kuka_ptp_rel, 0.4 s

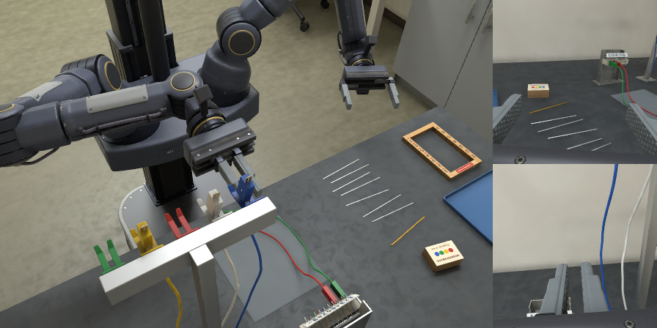R joints 29 56 84 109 36 -75 84, 613 -97 379, 99 0 -15, 0 -100 0, 13. L joints 67 29 2 117 81 79 17, 396 400 176, 88 -48 -7, -48 -88 1, 110. Torso joints 472. Base. Camera 986 -323 936, -57 34 -75, 51 86 0

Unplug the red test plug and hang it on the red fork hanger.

R: PTP_REL {A1 -9.53, A2 8.18, A3 -6.16, A4 -7.73, A5 7.36, A6 -3.66, A7 -2.16}
L: PTP_REL {A1 0.02, A2 0.11, A3 -0.01, A4 -0.02, A5 -0.01, A6 0.01, A7 -0.09}
